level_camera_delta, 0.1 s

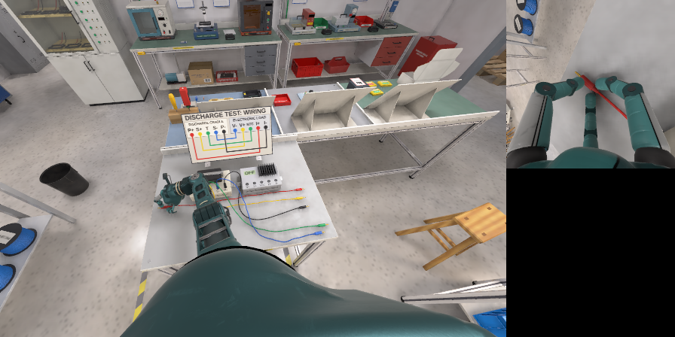R -405 772 375, -54 84 -8, 83 55 13, 21, tips 0 -21 153, 16 9 152, -16 9 152. Base. Camera 791, 0 79 61, 100 0 0

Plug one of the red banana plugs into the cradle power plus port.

R500505499500500500479t500501500i489494495m511494495 B500500500
